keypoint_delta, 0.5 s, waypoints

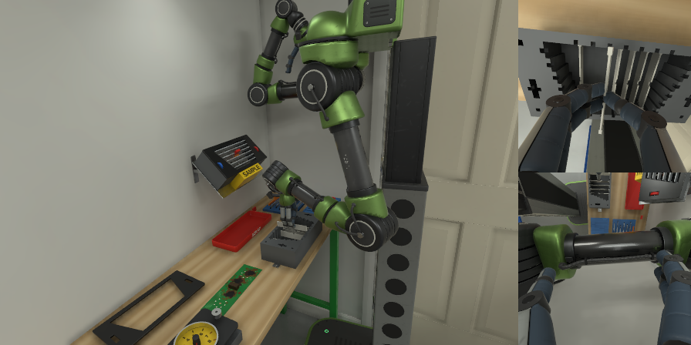R 194 -42 1221, 0 100 0, -92 0 40, 126, tips 0 -75 146, 12 74 147, -12 74 147. L 84 518 955, 6 100 1, 50 -4 87, 0, tips 0 7 145, 12 -6 147, -12 -7 146. Base. Camera 1471, -2 31 95, 100 7 0

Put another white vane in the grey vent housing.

R500500500500500500500500500 L504507509491501485492499485t500486493i500513494m500511495 B500500500
